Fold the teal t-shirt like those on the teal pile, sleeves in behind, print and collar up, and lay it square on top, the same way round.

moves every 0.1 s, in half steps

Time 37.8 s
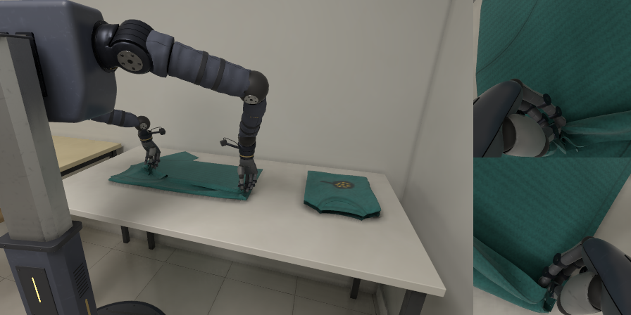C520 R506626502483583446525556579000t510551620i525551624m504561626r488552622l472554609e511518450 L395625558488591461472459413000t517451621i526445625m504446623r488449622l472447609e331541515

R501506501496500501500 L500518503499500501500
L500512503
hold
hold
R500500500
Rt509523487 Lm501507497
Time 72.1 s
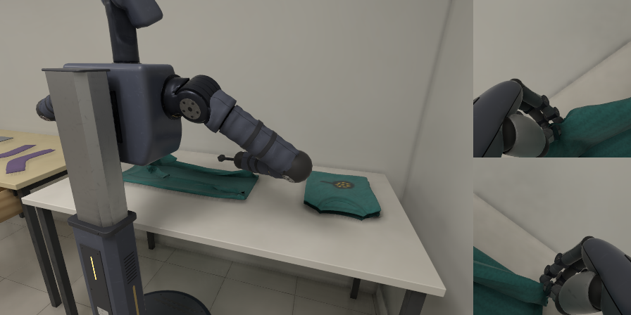C520 R517620539515586549526449582000t516549621i524557626m503553625r488548622l472550610e543571427 L397607572513589543473545415000t516453621i523442626m504446625r487451622l473449609e307549525

R500500500
hold
hold
hold
hold
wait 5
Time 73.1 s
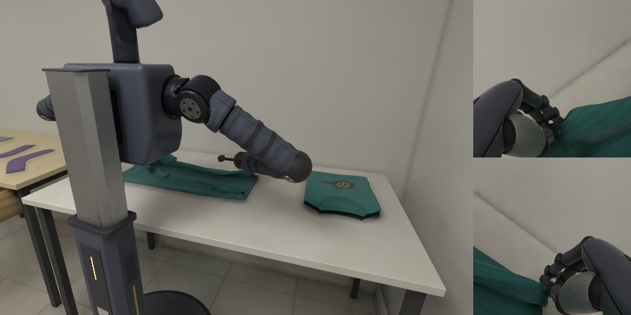C520 R517620539516586549526448582000t516549621i524557626m503553625r488548622l472550610e543571427 L397607572513589543473545415000t516453621i523442626m504446625r487451622l473449609e307549525

R499502496503500500500 L497508491503500500500
R496506490506500500500 L493514484506500497500
R494508486507500499500 L492518480506500497500
R496510484509500497500 L493520479506500497500
R497512486510500496500 L493524479509500497500
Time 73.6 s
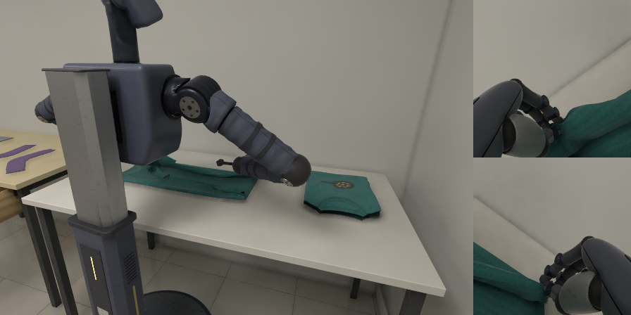C520 R517621537517582554525443579000t516549621i524557626m503553625r488548622l472550610e541572424 L395611568515587547474550417000t516453621i523442626m504446625r487451622l473449609e307551523

R497514486509500497500 L493526479509500497500
R497514486509500497500 L493528479509500497500
R497514486511500497500 L493528482509500497500
R496514487511502497500e490510490 L493530482509500497500
R496516487509502497500 L495530483509500497500
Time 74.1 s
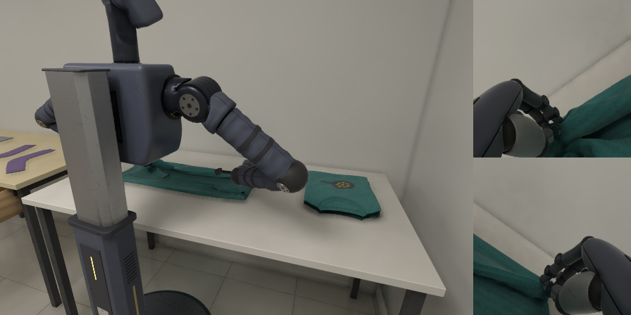C520 R516625533519577561524436573000t516549621i524557626m503554625r488548622l472550610e538575420 L394619563517582554475557422000t516453621i523442626m504446625r487451622l473449609e307556521

R496516490509500497500 L496530484507500499500
R496516490509500497500 L496528487506500497500
R499512493509500497500 L497526489506500497500
R499510493 L497522491504500499500
R499508496503500500500 L497512494503500500500
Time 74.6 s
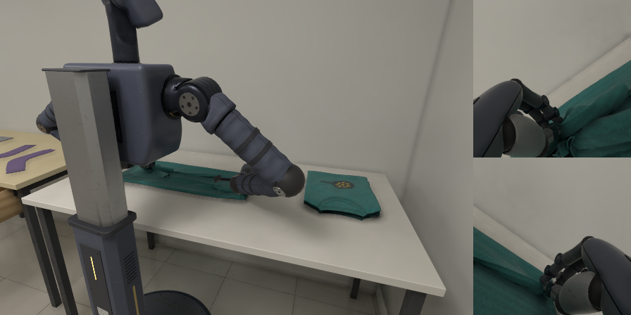C520 R515628531521572566522431569000t516549621i524557626m503554625r488548622l472550610e536578418 L393625560519579558476561425000t516453621i523442626m504446625r487451622l473449609e309561519

L499504499
hold
hold
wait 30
R500500494500500497500
R499502487 L499500499
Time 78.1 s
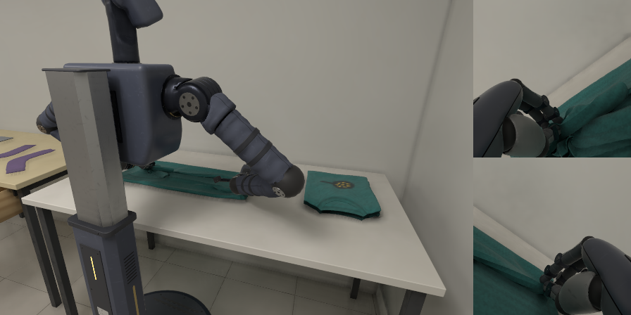C520 R515628531521572566522431569000t516549621i524557626m503554625r488548622l472550610e536578418 L393626560519579559476561425000t516453621i523442626m504446625r487451622l473449609e309562519

R496504484 L499500496
R496502487
R497500491t502518491i496482493m501493497r500502500l500502500 L500498497t503481490i497518492m500507497r500498500l500498500
R500498494t500501499i497493497m501500499r500507500l500506500 L500498497t501498499i497507497m500500499r500493500l499493500
R499496496499498501500t499487503i498502499m501505500r500506499l500513501 L497498497t500511503i498499499m500495501r500490500l500492500
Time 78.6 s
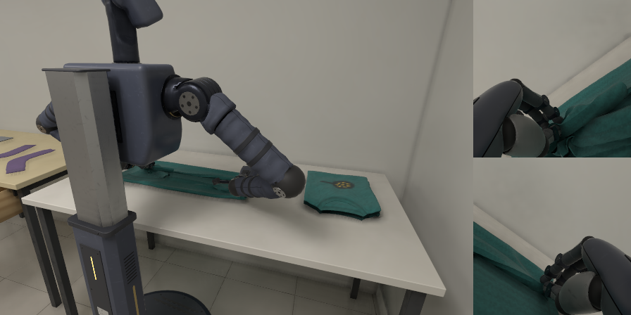C520 R514629528521572566521430569000t516548621i523557627m503554625r488551622l472553610e536577416 L393625559519579559476561425000t515453622i523442626m504446625r487449622l472447609e309561518

R499496496t499487503i498501499r500508500l500507500 L497496497497500500500t500513503i498499499l500493500
R499496496497500500500t500483503i498505499m501508500r500509500l501505499 L499496496t500516502i499496499m500492500r500492500l500494500
R499496496t500492501i499504500m500504500r500507500l501503499 L500496497t500508501i499497500m500496500r500496500l500495500
R500496497t500494500i500506500m500505500r500507500l500507500 L500496497499500501500t500506500i500495500m500495500r500494500l500493500
R500498497499500501500 L499496496i500496500m500497500l500494500
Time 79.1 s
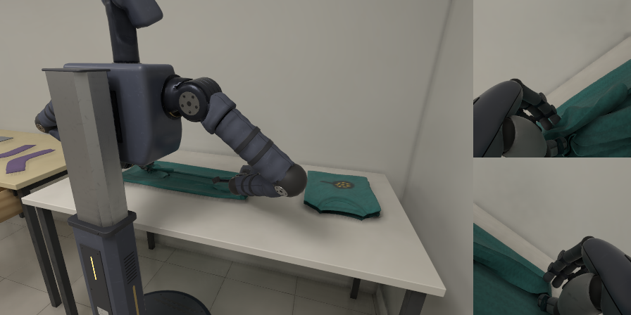C520 R514628527521573565521432570017t515530625i521562625m504562625r488563621l473564609e537576415 L392624558518580557476560424017t515470624i521438625m504437625r487437622l472436609e308560518

R499496496t500496500i500505500m500505500r500505500l500506500 L499496496t500504500i500495500m500495500r500495500l500494500
R499496496i500503500 L499496496i500496500
R499496496497500500500t500495500i500505500m500505500r500505500l500505500 L500496497497500500500t500504500i500495500m500495500r500495500l500496500
R499494496i500503500l500503500 L500494497
R499482496491500503500t500495500i500505500m500505500r500505500l500505500 L500482494491500503500t500505500i500495500m500496500r500495500l500495500
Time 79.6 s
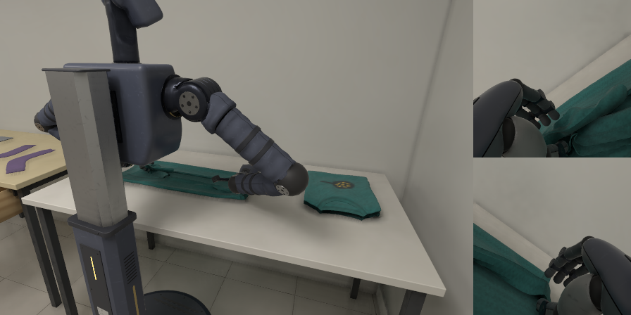C520 R514627526520574564522433571028t515525624i521569625m504569625r488569621l472571609e537575415 L392624557518581556476559423029t515475624i521431625m504431625r487431622l472429609e307559518

R500468494483500505500 L500470489487500504500m500497500
R497460494479500507500t500495500i500505500m500505500r500505500l500505500 L502464484486500506500t500505500i500496500m500495500r500496500l500495500
R497460494476500507500r500503500 L502464484486500506500i500497500
R499462493476500507500t500495500i500505500m500505500r500505500l500504500 L502464487484500504500t500505500i500495500m500495500r500495500l500496500
R499462493477500508500i500503500m500503500r500503500l500503500 L500466489483500505500m500497500
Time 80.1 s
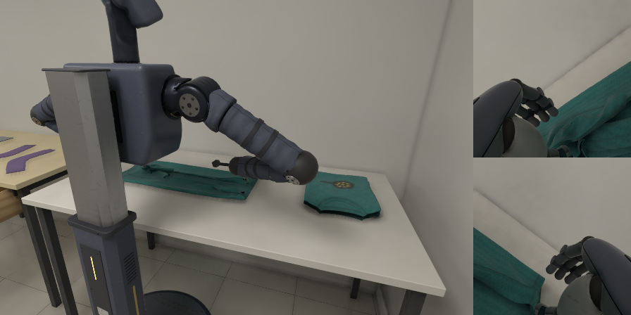C520 R513618524516586548525449582043t515518624i521576625m504576625r487576621l472578609e544566416 L392615553514588545474547416043t515482624i521424625m504424625r487424622l472422610e304552519

R497462494477500508500t500495500i500504500m500504500r500505500l500505500 L502466487484500504500t500505500i500495500m500496500r500495500l500495500
R497464494479500507500i500503500m500503500r500503500 L503472489487500504500i500497500m500497500
R499478496487500504500
R499492499
hold
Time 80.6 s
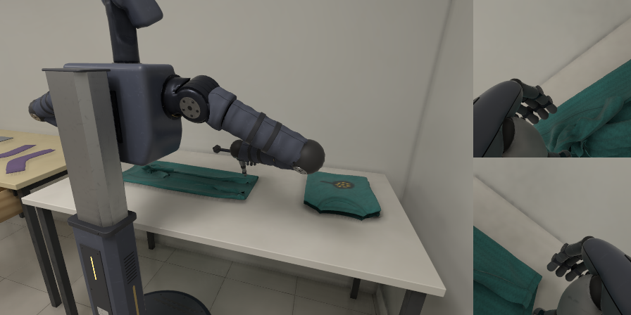C520 R512611522511593536528462588051t515514624i521580625m504580625r487581621l472583609e547560418 L392610551512592537472539412052t515486624i521420625m504420625r487419622l472417610e303549520

hold
R503500506497496500500 L511498506494504503500
R506500511494490500500 L524498516490508504500
R508500514494486500500 L531500520489510506500e515502524
R508500514494486500500 L535500519486512506500m500501500r500501500l500501500e520504526
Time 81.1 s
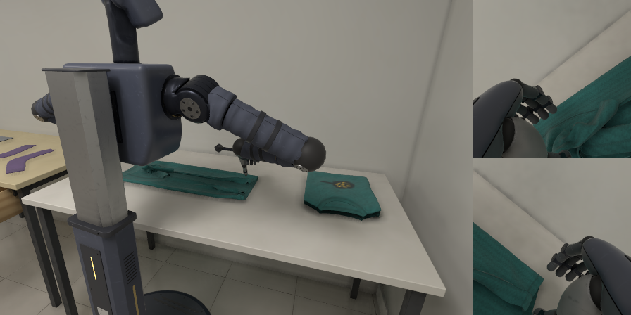C520 R513611524509594534522465591052t515514624i521580625m504580625r487581621l472583609e549558419 L396610553511595531467533411052t515486624i521420625m504420625r487419622l472417610e305549523

R507500516493486499500 L538498516484512507500
R505498517492486500500 L538498513484512507500i500501500
R508498517493484501500 L541498513483512508500t500499500
R508500517493482501500l500499500 L545500509483514508500
R510500518492482500500 L549500505484516507500
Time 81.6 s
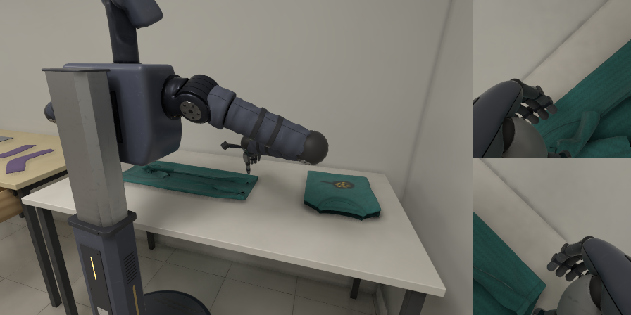C520 R515611528505596528508471595052t515513624i521580625m504580625r487581621l472583609e551555423 L407610556506599515455516412051t515486624i521421625m504421625r487420622l472418610e313553530

R508500517492482500500 L551500498487518504500
R507498518492482500500 L554500492493522504500
R507498518492482500500 L555500488496524504500
R507498518490480501500 L560500481497526503500
R505500517490480501500t500502500i500499500r500499500 L562500475497526503500e546518527
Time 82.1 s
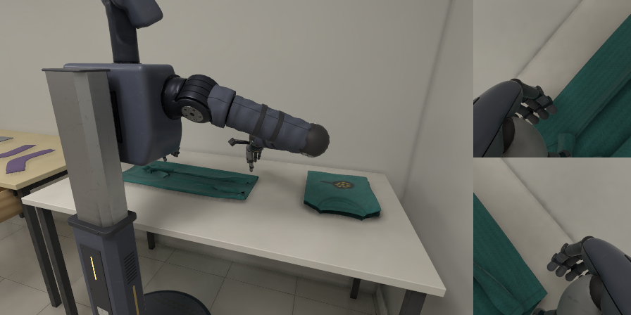C520 R517611533501598520491480598052t515513624i521580625m504580625r487581621l472582609e553551428 L422610554504600507437508422050t515486624i521421625m504421625r487420622l472418610e323559537

R505500517492480500500t500501500m500499500 L564500471497526503500e553518529
R505500517492478500500 L567500468499526501500e558520527
R504498516490478501500 L568502464499526501500e561522525
R503498514489480500500 L570502460497528503500e565518523
R501500513493478499500 L570502460497528503500
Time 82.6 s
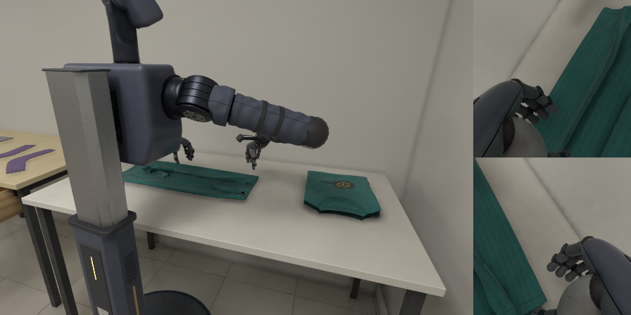C520 R518611536498599512474488596050t515514624i521579625m504579625r487580621l472582609e554547436 L438610546503600504422505438050t515486624i521421625m504421625r487420622l472418610e339564545

R501500513496476499500 L570500457497528503500
R503500511497476500500 L567500457497528503500
R500502511499476499500 L565502458497526503500
R500504511497476497500 L565502458497526503500
R500504511497476497500e500498525 L563502458499524501500e568504512
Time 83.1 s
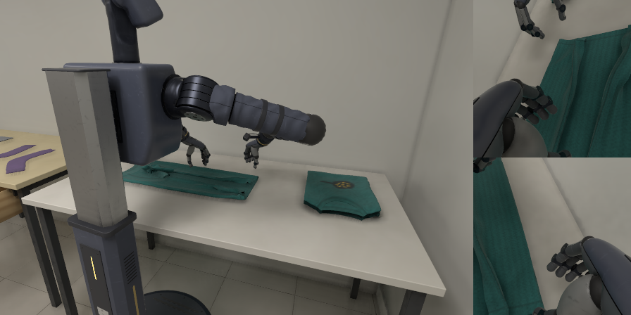C520 R518612540497600507452492587050t515514624i521579625m504579625r487580621l472582609e554547442 L458611533500600500407500462050t515486624i521421625m504421625r487420622l472418610e359568549

R501502510497478497500 L561502460499522499500e564502508
R501504510499478499500 L558504460499520499500
R500504508499478499500 L557504458500518500500
R500506508497478497500 L554504458500516500500
R501504510497478497500 L553506457500516500500
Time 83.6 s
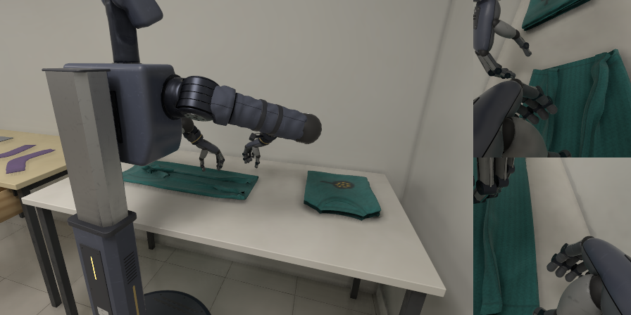C520 R519613542498600505435495576050t515514624i521579625m504579625r487580621l472582609e553548448 L474612522499600500402499480050t515486624i521421625m504421625r487420622l472418610e376569549

R500506508499478499500 L551506458500518500500
R499506507499480499500 L550506457500518497500
R499508507497480497500 L547506457500516497500
R499506507497480497500 L544508457500516500500e552498488
R499506507497482500500 L544506459500516500500
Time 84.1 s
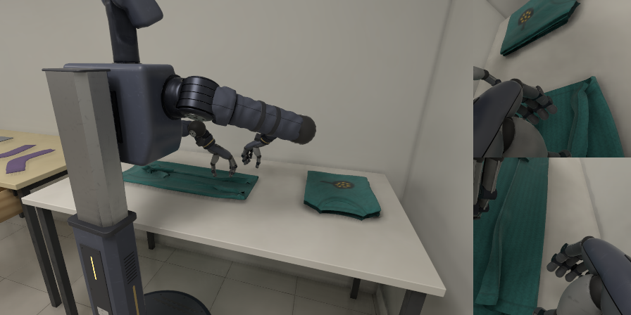C520 R518615544499600502421498561050t515514624i521579625m504579625r487580621l472582609e550550455 L487614510500600500400500496050t515486624i521421625m504421625r487420622l472418610e391570546

R500506506499482499500 L543506461500514500500
R499504504499482499500 L539506462499514499500
R497504503499484499500 L536506462499512499500
R497506503499486499500 L533506465500512500500
R499506501499486499500 L531506466500512500500
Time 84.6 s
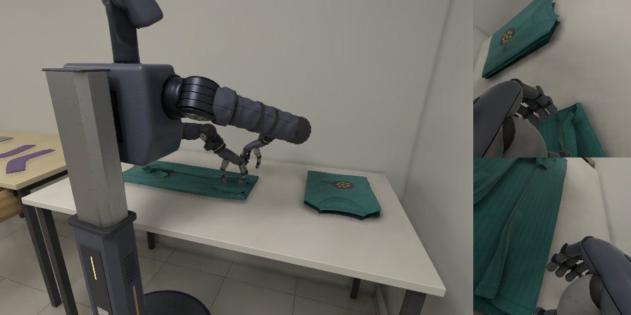C520 R518616545500600501413499548050t515514624i521579625m504579625r487580621l472582609e548552460 L498616500499600500400499508050t515486624i521421625m504421625r487420622l472418610e403570541

R499504501499488499500 L527506471501510499500
R499502501499492499500 L516504482
hold
hold
hold
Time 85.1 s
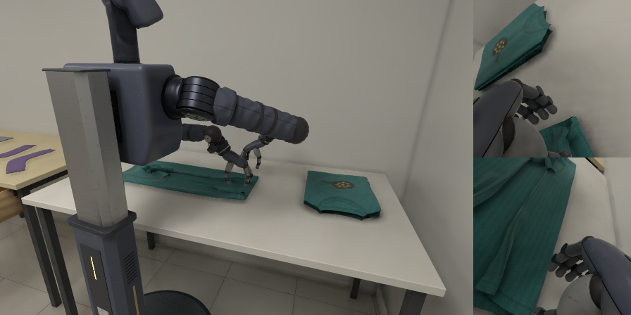C520 R518617546500600500410500543050t515514624i521579625m504579625r487580621l472582609e547552462 L502617496500600500401500513050t515486624i521421625m504421625r487420622l472418610e407570538

hold
R499510499500498500500 L500510503499502499500
R497520497500496500500 L500520503499504499500
R497528497500494503500 L500528506499506499500
R497530497500492503500 L500530506499508499500
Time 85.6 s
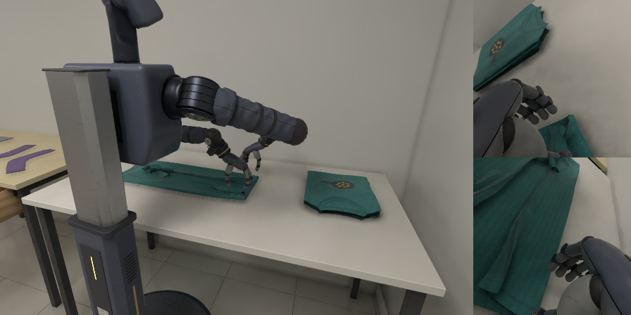C520 R518619545500600500409500541050t515514624i521579625m504579625r487580621l472582609e546554462 L502620496501600500401501515050t515486624i521421625m504421625r487420622l472418610e406572538

R494532497501492501500 L500532508500508500500
R494532497501492501500 L500530506501506499500e496502501
R496530496500494500500 L499528504500506497500
R497522497500494500500 L500522506
R499512499 L500514503500502500500
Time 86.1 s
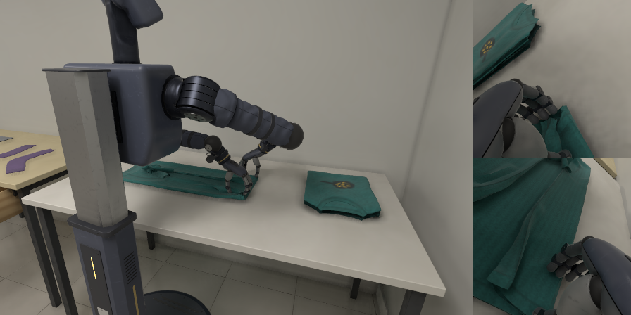C520 R517628544499600500406499534050t515514624i521579625m504579625r487580621l472582609e544558464 L502628499502600499402502521050t515486624i521421625m504421625r487420622l472418610e405573538

L500504500500502500500
R500500500
hold
hold
L500502500
hold
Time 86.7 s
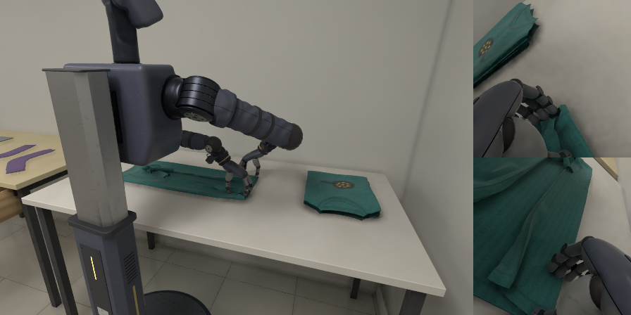C520 R517629544499600500406499534050t515514624i521579625m504579625r487580621l472582609e544559464 L502629499502600499402502522050t515486624i521421625m504421625r487420622l472418610e405573538

L499502499
L499502499
L500504500
R500502500
L500502500
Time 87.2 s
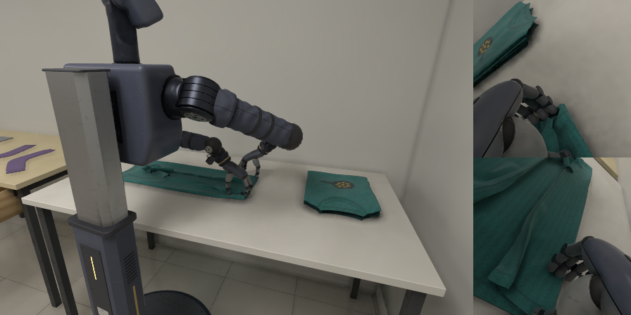C520 R517629544499600500406499534050t515514624i521579625m504579625r487580621l472582609e544559464 L502630499502600499402502522050t515486624i521421625m504421625r487420622l472418610e405573537

R500500500
L500502500
L500504500
hold
hold
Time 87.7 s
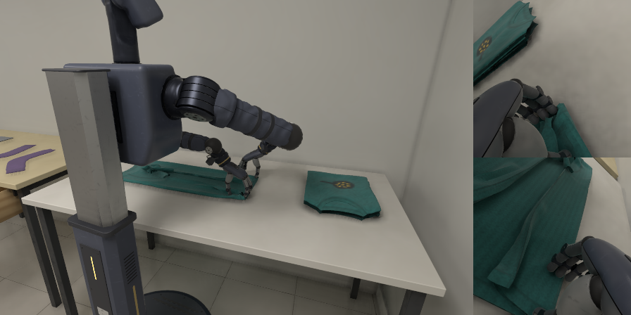C520 R517629544499600500406499534050t515514624i521579625m504579625r487580621l472582609e544559464 L502630499502600499402502522050t515486624i521421625m504421625r487420622l472418610e405574537

L500500500
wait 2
L500502500
R499502499 L500506500
R499504499 L499506499
R500504500 L500506500
R499504501 L500508500
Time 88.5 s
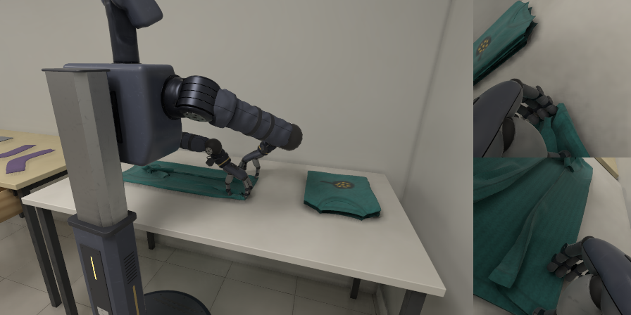C520 R517629544499600500406499534050t515514624i521579625m504579625r487580621l472582609e543559464 L502631498502600499402502522051t514486624i521421625m504421625r487420622l472418610e405574537

R499504501 L499508501t501500500
R500504500 L499510501
R501504501
R501504501 L499510501
R500504500
